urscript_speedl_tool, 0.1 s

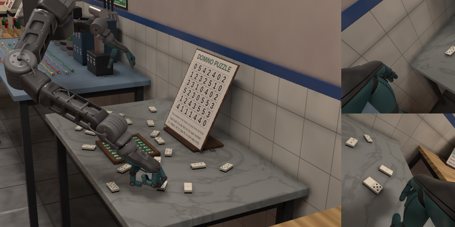R -59 719 1319, -1 100 0, 99 1 -13, 18, tips 17 23 106, 17 70 107, 6 43 74, -10 40 66. L -238 600 2364, 0 100 0, -99 0 -15, 96, tips 15 12 123, 21 -106 124, 4 -106 125, -13 -107 122. Camera 755, 1 34 94, 100 -2 0

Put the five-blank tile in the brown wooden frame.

speedl(in_tool([0.028, 0.021, -0.030, 0.00, 0.00, 0.00]), a=5) # right
rq_move(206) # right
set_thumb([0.000, 0.000, 0.000]) # right
set_index([0.000, 0.000, 0.000]) # right
set_middle([0.000, 0.000, 0.000]) # right
set_ring([0.000, 0.000, 0.000]) # right
speedl(in_tool([0.000, 0.000, 0.000, 0.00, 0.00, 0.00]), a=5) # left
rq_move(0) # left
set_thumb([0.000, 0.000, 0.000]) # left
set_index([0.000, 0.000, 0.000]) # left
set_middle([0.000, 0.000, 0.000]) # left
set_ring([0.000, 0.000, 0.000]) # left
